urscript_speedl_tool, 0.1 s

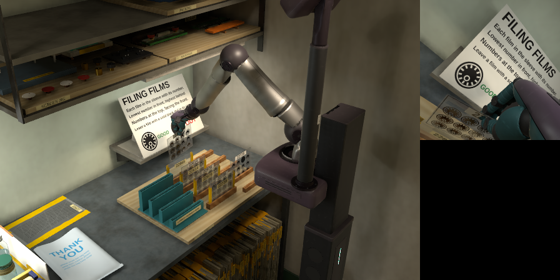R -141 994 1898, -4 97 22, -72 -18 67, 0, tips 15 41 124, 25 50 126, 6 52 125, -10 42 56, -22 41 51. Camera 1275, 0 48 88, 100 0 0

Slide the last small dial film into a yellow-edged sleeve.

speedl(in_tool([0.005, 0.004, 0.020, 0.16, -0.04, 0.20]), a=5)
rq_move(255)
set_thumb([0.000, 0.000, 0.000])
set_index([0.000, 0.000, 0.000])
set_middle([0.000, 0.000, 0.000])
set_ring([0.000, 0.000, 0.000])
set_little([0.000, 0.000, 0.000])
